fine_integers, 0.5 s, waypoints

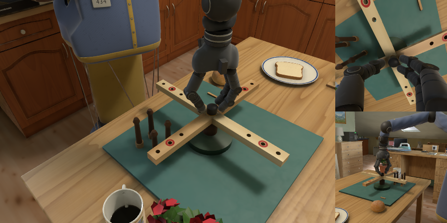R 718 104 147, 0 0 -100, 14 99 0, 33, tips 0 -26 177, 15 30 179, -15 27 178. Camera 1164 -198 577, -70 28 -65, 39 92 -2
71803,10371,14716,2156,31329,73,3272,0,-2640,17650,1517,3038,17858,-1517,2725,17818

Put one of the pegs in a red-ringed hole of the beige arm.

71673,10301,16442,2130,31305,46,2962,0,-2663,17659,1517,2532,17842,-1517,2555,17806
